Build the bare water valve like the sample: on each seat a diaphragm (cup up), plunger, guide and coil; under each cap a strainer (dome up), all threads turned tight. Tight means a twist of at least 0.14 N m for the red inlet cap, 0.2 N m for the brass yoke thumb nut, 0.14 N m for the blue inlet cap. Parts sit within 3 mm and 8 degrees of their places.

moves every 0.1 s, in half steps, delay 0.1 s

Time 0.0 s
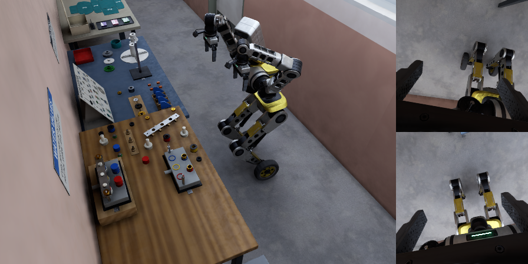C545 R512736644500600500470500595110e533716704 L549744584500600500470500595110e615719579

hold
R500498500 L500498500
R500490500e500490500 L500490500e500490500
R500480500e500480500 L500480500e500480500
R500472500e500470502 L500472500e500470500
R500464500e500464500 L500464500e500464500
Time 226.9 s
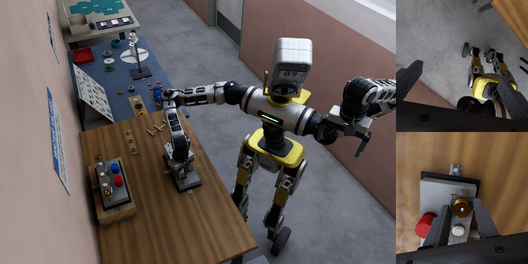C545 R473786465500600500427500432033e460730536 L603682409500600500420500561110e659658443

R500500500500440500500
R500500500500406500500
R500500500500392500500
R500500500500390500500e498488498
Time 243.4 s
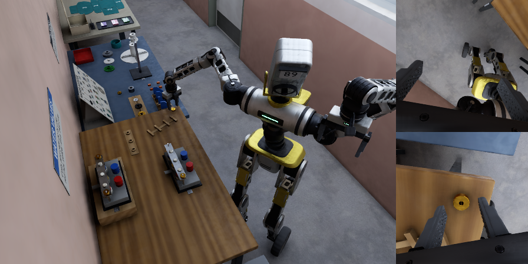C545 R454806610500600500575500567047e517716605 L603682409500600500420500561110e659658443

R500520500
hold
hold
R500500500500500500469
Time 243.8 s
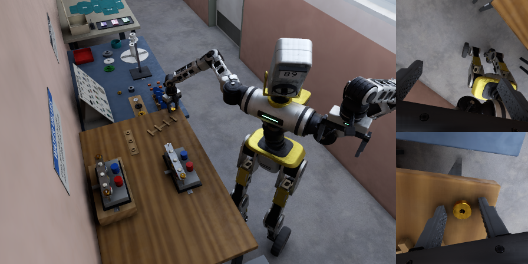C545 R454809610500600500575500567047e516717605 L603682409500600500420500561110e659658443

hold
hold
hold
hold
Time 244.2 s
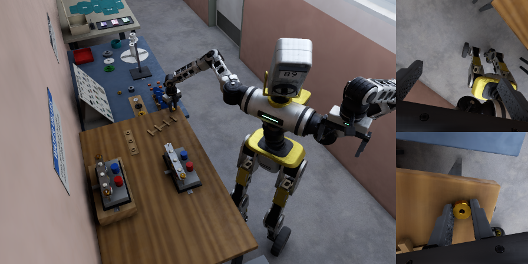C545 R454809610500600500575500567025e516717605 L603682409500600500420500561110e659658443

hold
R499480490
R499462476500496500500
R501454448500482500500e514478502
R501454421498468500500
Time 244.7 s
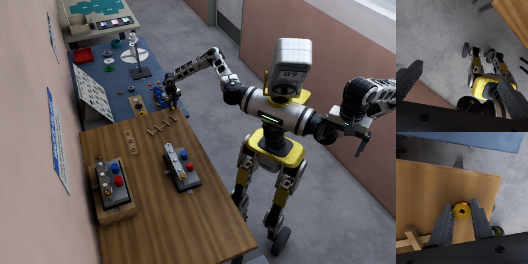C545 R454802604500600500570500571025e518714605 L603682409500600500420500561110e659658443

R501458407500458500500
R499464405500452500500
R499466403498446500500
R499468403498442500500e482496496
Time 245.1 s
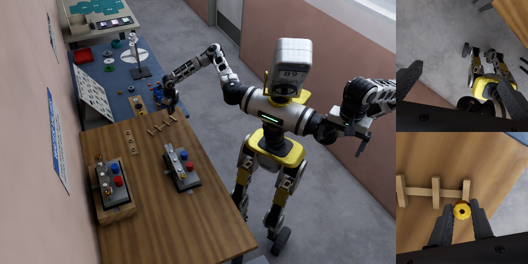C545 R454793583500600500540500592025e516708604 L603682409500600500420500561110e659658443

R499468403500442500500e477502495
R499470403500442500500
R499470403500442500500
R499470403500444500500
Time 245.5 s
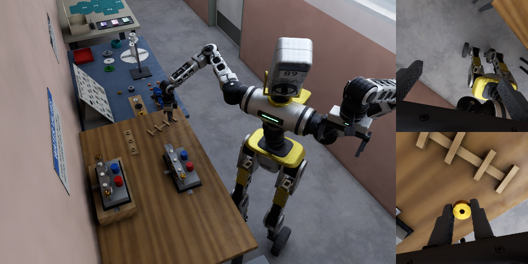C545 R454786561499600500496500600025e509708602 L603682409500600500420500561110e659657443

R500472401500444500500e448512481
R500474401500442498500e439516473
R500472401500442498500e434518467
R499472403500444500500
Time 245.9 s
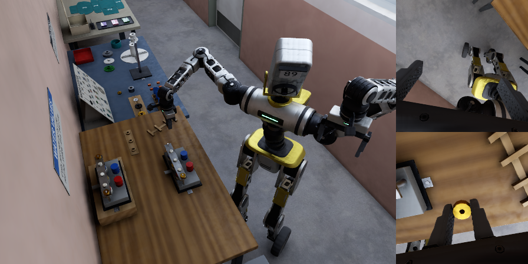C545 R454779537500600501448500586025e496711596 L603682409500600500420500561110e659658443

R499474403498448500500
R501476405498454500500
R499480421500468500500
R500484443500482500500
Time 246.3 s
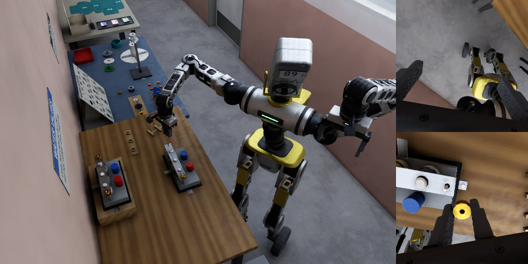C545 R453774519500600500426500567025e482715585 L603682409500600500420500561110e659658443

R500492472
R499498492
R500500500
hold
R500504500
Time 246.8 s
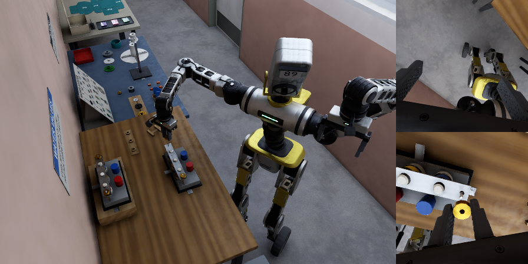C545 R453773515500600500424500565025e479716583 L603682409500600500420500561110e659658443

R500522500
R502540500
R502542500
R500536500
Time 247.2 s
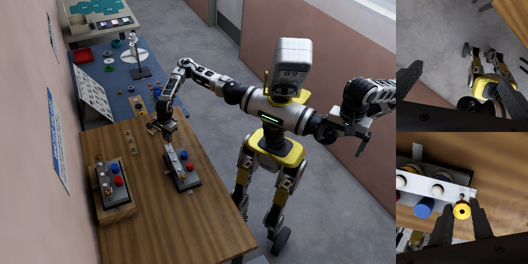C545 R454779515500600500424500565025e479716582 L603682409500600500420500561110e659658443

R500532500
R500528500500506500500
R500516500500542500500
R500504500500582500500
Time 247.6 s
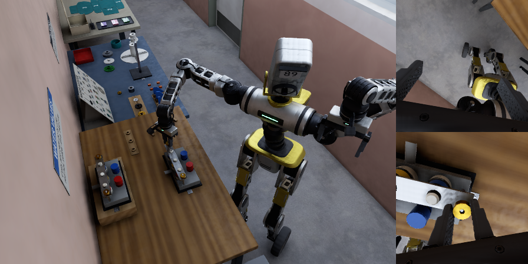C545 R454786515500600500429500570025e478716582 L603682409500600500420500561110e659658443

R500502502500598500500
R500502502500602500500
R500502500500602500500
R500502500500602500500e498506502
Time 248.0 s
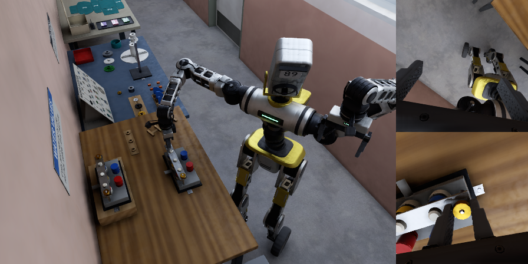C545 R454786515500600500495500600025e478716581 L603682409500600500420500561110e659658443

R500502500500602500500
R500502500500602500500
R500502500500600500500
R500502500500600500500
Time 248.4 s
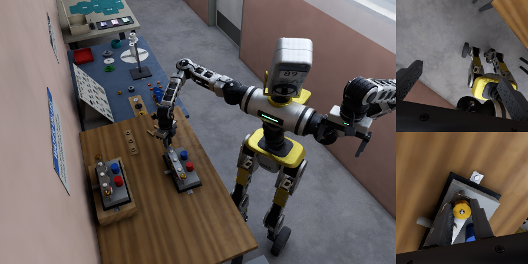C545 R454786515500600500566500575025e478716581 L603682409500600500420500561110e659658443

R500502500500602500500
R500502500500602500500
R500502500500602500500
R500502500500602500500
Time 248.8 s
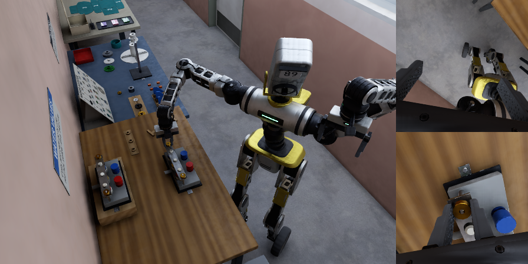C545 R454786515500600500600500507025e478716581 L603682409500600500420500561110e659658443

R498502500500602500500e499506504
R498502500500602500500
R498502500500602500500
R498502500500602500500
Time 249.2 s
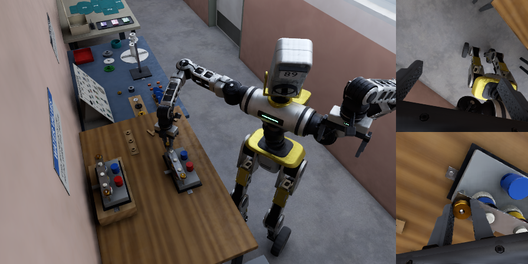C545 R454786515500600500576500435025e478717581 L603682409500600500420500561110e659658443

R498502500500602502500
R498502500500602502500
R498502500498602500500
R498502500498602500500
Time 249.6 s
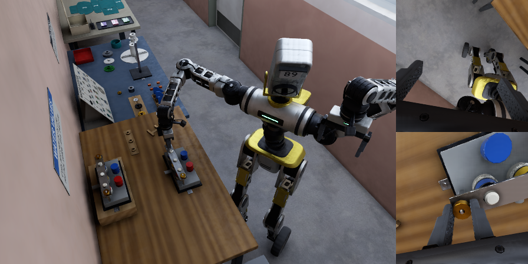C545 R454786515500600500508500400025e478716581 L603682409500600500420500561110e659658443

R498502500500602500500
R498502500500600500500
R498502502500600500500e502506502 Le500498500
R498502502500602500500
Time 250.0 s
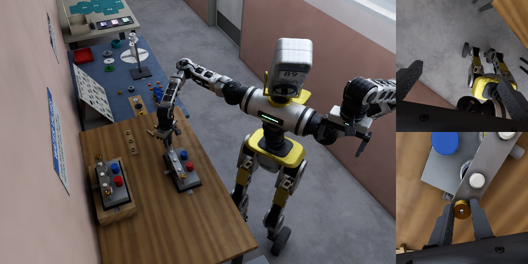C545 R454786515500600500429500430025e478717582 L603682409500600500420500561110e659658443

R498502502500602500500
R498502502500596500500
R498502502500560500500
hold
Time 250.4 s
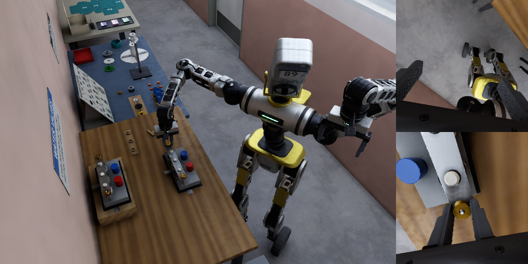C545 R454786515500600500401500486025e478717582 L603682409500600500420500561110e659658443

hold
hold
R500500500500500500500
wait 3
R500500500500500500510
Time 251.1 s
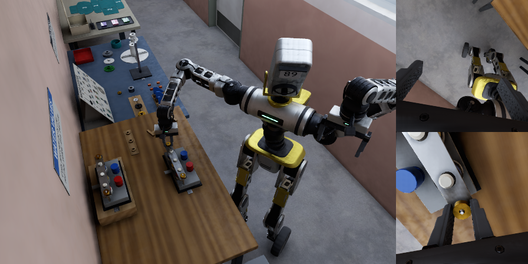C545 R454786515500600500401500488025e478717581 L603682409500600500420500561110e659658443

R500500500500500500508
hold
hold
R500500500500482500500
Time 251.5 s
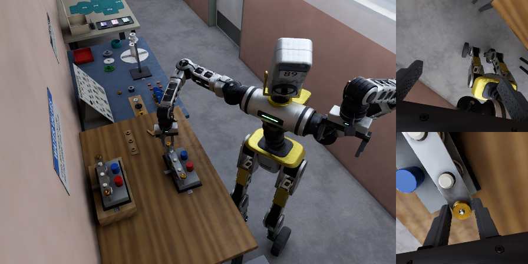C545 R454786515500600500401500488033e478717581 L603682409500600500420500561110e659658443

R500502502500442500500
R500502502500410500500
R498500500500400500500
R498498500500398500500
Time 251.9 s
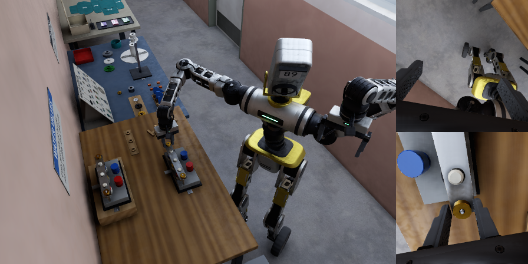C545 R454786515500600500418500443033e478716581 L603682409500600500420500561110e659658443

R500500500500396500500
R500500500500396500500
R500498500500398500500
R500498500500398500500
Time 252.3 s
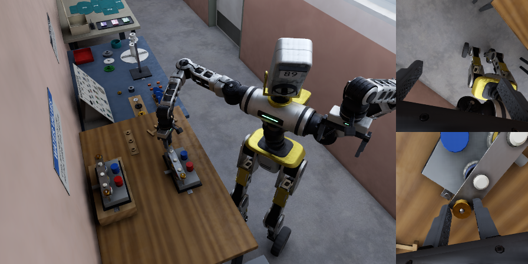C545 R453786515500600500483500401033e478716581 L603682409500600500420500561110e659658443

R500500500500396502500
R500500500500396500500e499506504
R500500500500398500500
R500500498500398500500
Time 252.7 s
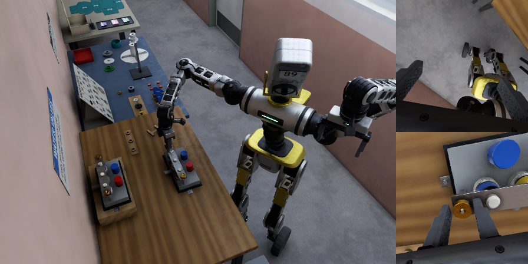C545 R453786515500600500566500425033e478716582 L603682409500600500420500561110e659658443

R502500500500396500500
R500498500500396500500
R500498500500398500500
R500500500500398500500
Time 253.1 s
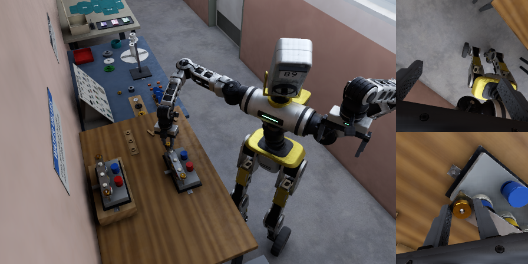C545 R454786515500600500600500494033e478716581 L603682409500600500420500561110e659658443

R500500500500396500500
R500500500500396500500
R500500500500398500500
R500500500500398500500
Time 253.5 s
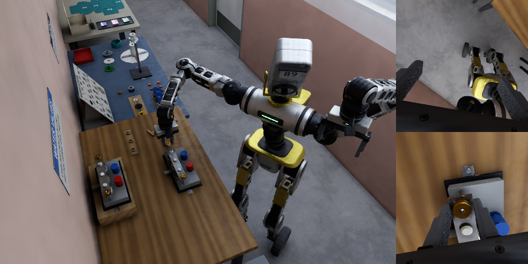C545 R454786515500600500581500559033e478715581 L603682409500600500420500561110e659658443

R500500500500396500500e498506502
R500500500500396500500
R498500500500398500500
R500502502500398500500
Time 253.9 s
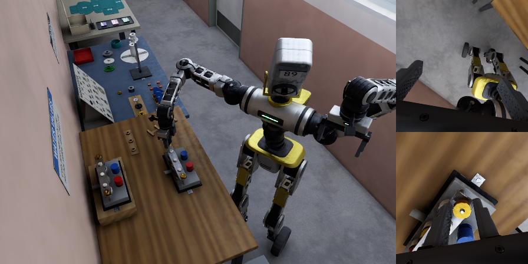C545 R453786515500600500505500600033e478716582 L603682409500600500420500561110e659658443

R500500500500396500500
R500500500500396500500
R500500500500398500500
R500500500500414502500
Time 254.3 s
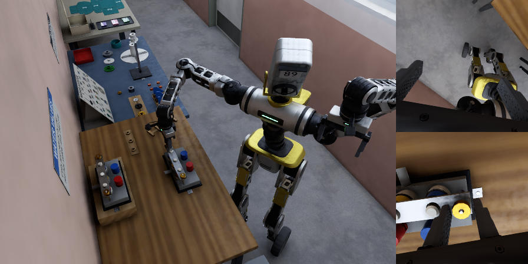C545 R454786515500600500440500580033e478716582 L603682409500600500420500561110e659658443

R500500500500454502500
R500500500500486500500
hold
R500500500502500500484
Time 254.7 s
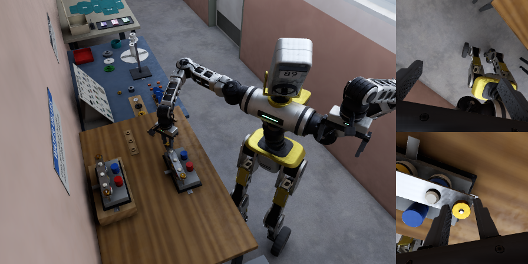C545 R453786515500600499419500558033e478715582 L603682409500600500420500561110e659658443

hold
hold
hold
R500500500500518500500
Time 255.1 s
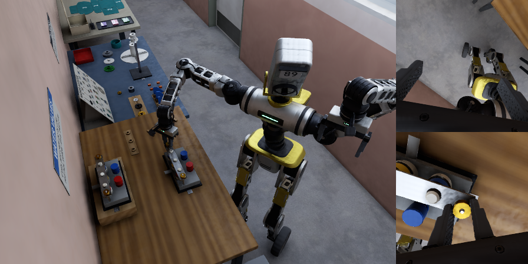C545 R454786515500600500419500558025e478715581 L603682409500600500420500561110e659658443

R500500500500562500500
R500500500500596500500e499506504
R500500500500606500500
R498500500500608500500
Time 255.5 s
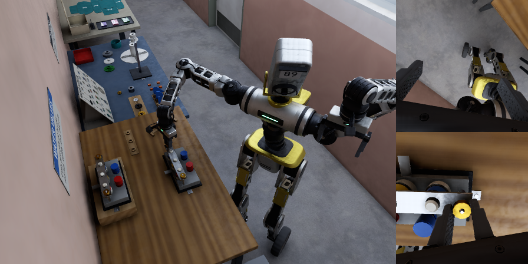C545 R454786515500600500458500591025e478716581 L603682409500600500420500561110e659658443

R500500500500610500500
R500500500500610500500
R500500502498610500500
R500500500500610500500
